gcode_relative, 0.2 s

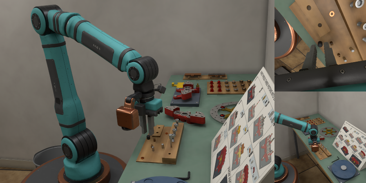R 432 -258 37, 0 0 -100, 89 -46 0, 19. Camera 550 -1178 505, -15 94 -32, 99 12 -9

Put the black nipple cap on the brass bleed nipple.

G91 G1 X0.0 Y-0.2 Z-10.4
